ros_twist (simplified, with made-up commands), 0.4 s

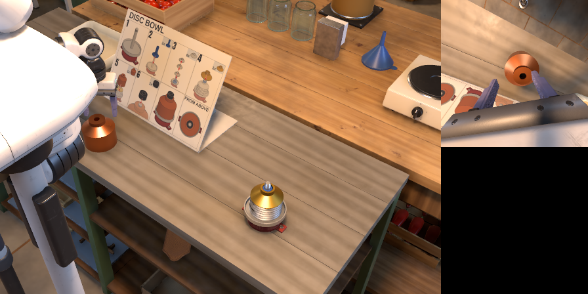R 564 259 128, -1 0 -100, -61 79 0, 70. Base. Camera -151 -725 1087, 58 44 -68, 62 -79 1

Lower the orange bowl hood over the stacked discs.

twist: {linear: {x: -0.003, y: 0.041, z: -0.038}, angular: {x: -0.01, y: 0.01, z: 0.07}}
gripper: {position: 0.070}
cmd_vel: {linear: {x: 0.000, y: 0.000}, angular: {z: 0.000}}
